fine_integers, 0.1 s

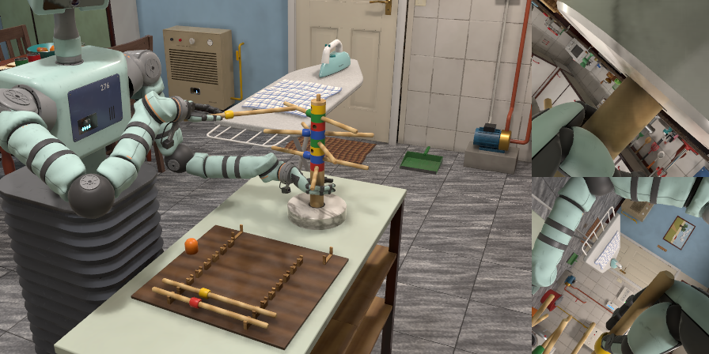R 350 153 1149, 73 62 -30, -65 76 0, 6, tips 13 30 104, 18 47 105, 4 50 105. L 593 345 917, 89 46 0, -46 89 0, 36, tips 13 -15 104, 18 -63 105, 4 -63 105. Base. Camera 1142 -1078 1657, -42 80 -42, 89 46 -2
34984,15343,114901,-6532,17836,4795,580,1250,2993,10428,1794,4699,10511,365,4966,10499,59254,34470,91714,-3708,15401,3750,3569,1262,-1513,10419,1792,-6346,10525,364,-6337,10537,0,0,0

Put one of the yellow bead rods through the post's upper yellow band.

35645,15555,114907,-6526,17820,4793,0,1253,3374,10329,1741,4519,10466,370,4853,10458,59256,34470,91725,-3700,15399,3758,3600,1245,-1517,10422,1788,-6373,10521,394,-6328,10510,0,-1,1
